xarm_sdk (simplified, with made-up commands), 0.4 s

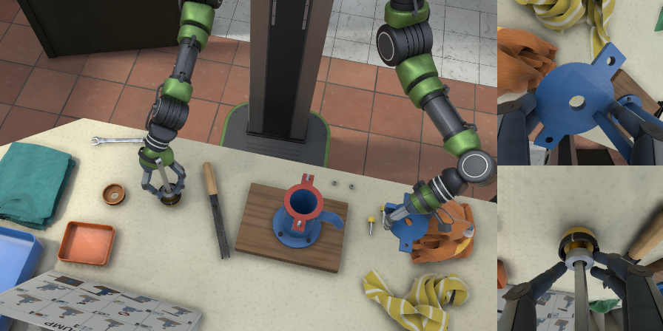R 531 -243 58, 39 26 -88, -54 84 1, 35, tips 0 -28 145, 12 28 147, -12 22 145. L 551 370 161, 12 -17 -98, 48 -85 20, 66, tips 0 43 143, 12 -41 145, -12 -39 145. Camera 1038 64 1277, -45 -8 -89, -18 98 1
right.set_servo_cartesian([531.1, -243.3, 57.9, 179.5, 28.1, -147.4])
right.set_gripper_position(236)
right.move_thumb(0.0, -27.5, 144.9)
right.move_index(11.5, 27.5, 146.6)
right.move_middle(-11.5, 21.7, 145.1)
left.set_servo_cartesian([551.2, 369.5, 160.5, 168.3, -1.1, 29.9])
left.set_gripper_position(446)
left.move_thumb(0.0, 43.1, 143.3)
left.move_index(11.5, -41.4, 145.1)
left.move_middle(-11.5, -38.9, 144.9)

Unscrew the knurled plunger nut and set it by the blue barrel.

right.set_servo_cartesian([530.6, -242.5, 58.4, 180.0, 28.2, -189.0])
right.set_gripper_position(310)
right.move_thumb(0.0, -32.1, 145.0)
right.move_index(11.5, 30.5, 146.6)
right.move_middle(-11.5, 29.5, 146.1)
left.set_servo_cartesian([550.6, 369.9, 162.4, 168.3, -1.1, 29.9])
left.set_gripper_position(347)
left.move_thumb(0.0, 14.0, 136.3)
left.move_index(11.5, -20.6, 142.7)
left.move_middle(-11.5, -23.4, 143.3)
